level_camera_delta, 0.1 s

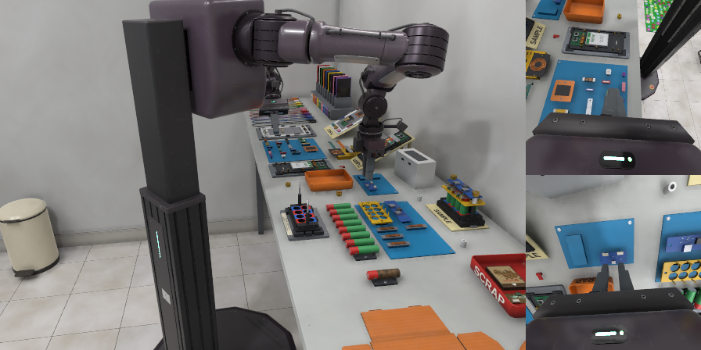R 293 493 1145, 0 100 0, 10 0 -99, 17. L 33 458 1505, 7 73 -68, -99 0 -10, 0. Base. Camera 1391, -1 39 92, 100 3 0

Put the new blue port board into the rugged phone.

R500503500 L500500500500500500500 B500500500
